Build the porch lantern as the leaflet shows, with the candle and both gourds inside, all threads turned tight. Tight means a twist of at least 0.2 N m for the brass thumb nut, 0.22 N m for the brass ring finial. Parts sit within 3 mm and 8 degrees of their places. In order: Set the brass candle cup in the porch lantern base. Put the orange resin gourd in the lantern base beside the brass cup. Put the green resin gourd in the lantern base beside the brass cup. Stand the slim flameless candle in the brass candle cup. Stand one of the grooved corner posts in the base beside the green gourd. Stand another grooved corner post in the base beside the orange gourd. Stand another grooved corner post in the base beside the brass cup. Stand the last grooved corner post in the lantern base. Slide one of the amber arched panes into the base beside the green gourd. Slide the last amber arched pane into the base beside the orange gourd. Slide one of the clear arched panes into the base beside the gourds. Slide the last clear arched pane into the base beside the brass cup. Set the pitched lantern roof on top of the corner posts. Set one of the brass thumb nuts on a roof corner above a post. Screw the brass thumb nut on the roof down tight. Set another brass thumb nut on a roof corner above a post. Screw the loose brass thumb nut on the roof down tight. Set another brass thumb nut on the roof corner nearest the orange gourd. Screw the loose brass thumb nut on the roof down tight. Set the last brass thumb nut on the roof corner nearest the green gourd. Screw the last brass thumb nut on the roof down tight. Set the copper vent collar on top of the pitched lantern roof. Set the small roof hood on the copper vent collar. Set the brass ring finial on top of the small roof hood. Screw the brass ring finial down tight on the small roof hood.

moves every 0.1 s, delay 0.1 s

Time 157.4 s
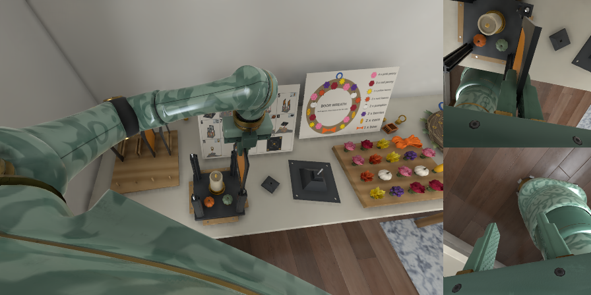C555 R582653216500600500448500414048e632554186 L517615320500600501599500511004e447579319 E524555

L500509499
L499520500
L499529500
L500536499
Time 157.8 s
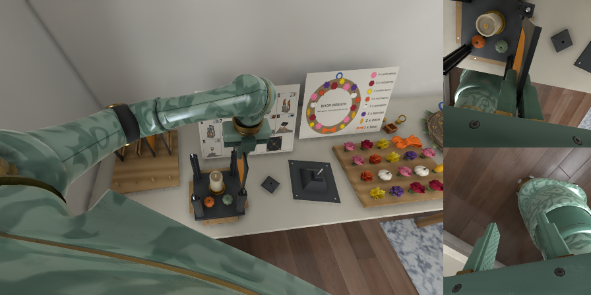C555 R582653216500600500448500414048e632554186 L516621320500600501599500510004e447582317 E524555

L500539499
L500540499
L500540500
L500540500
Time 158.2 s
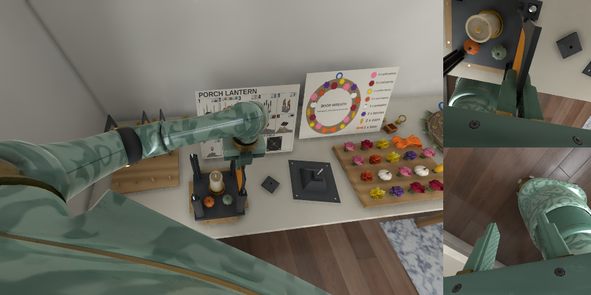C555 R582653216500600500448500414048e632554186 L517635320499600501599500510004e446592309 E524555

L500538499
L500531499
L500522500
L500513500
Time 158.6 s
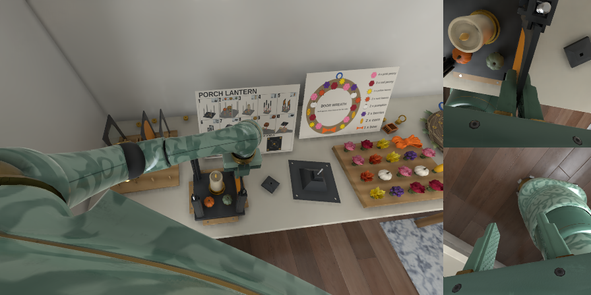C555 R582653216500600500448500414048e632554186 L517652320499600501599501510004e447598302 E524555

hold
hold
hold
L500500500
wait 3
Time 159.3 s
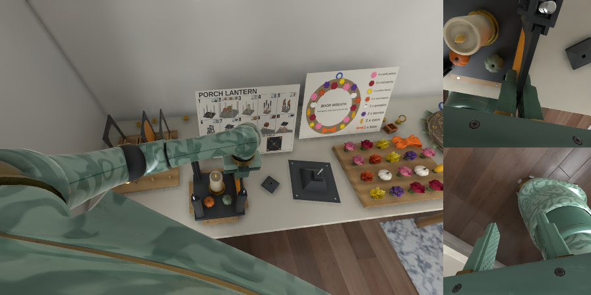C555 R582653216500600500448500414048e632554186 L517654320499600501599500510004e447599301 E524555

hold
hold
hold
hold
L500500500500500500514
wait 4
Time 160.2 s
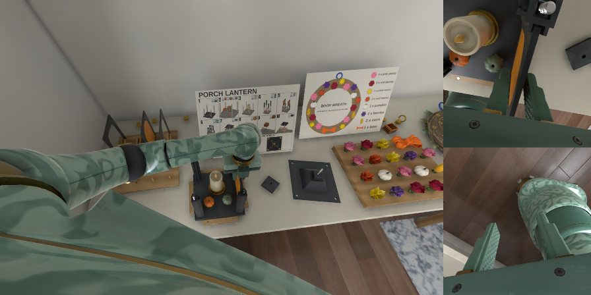C555 R582653216500600500448500414048e632554186 L517654320499600501599500510018e447599301 E524555

L499495500
L499488500
L499476500
L500464500
L498462501
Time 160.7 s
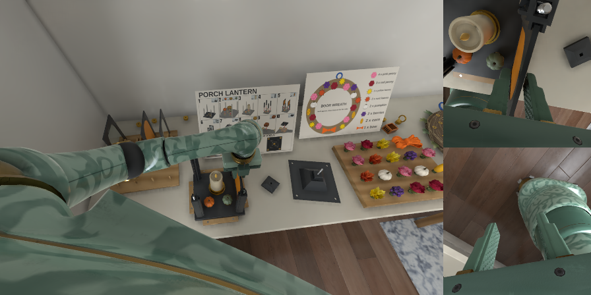C555 R582653216500600500448500414048e632554186 L516649320500600501599500510018e446597303 E524555

L494467504
L483479510
L471490517500499500506
L461496523499499500500e467495500
